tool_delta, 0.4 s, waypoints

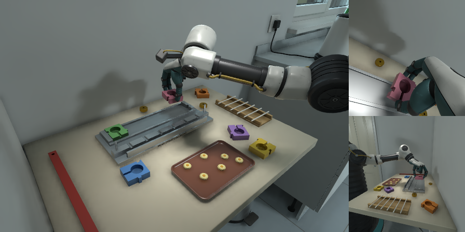R 1 331 680, -3 100 6, -48 -7 88, 52, tips 15 12 124, 23 79 125, 6 79 125, -10 42 56, -22 42 51. Base. Camera 425, 1 53 85, 100 -2 0

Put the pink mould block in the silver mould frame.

R499500500500501500486t501523496i499489499m500488497r500500500l501499501 B531510593
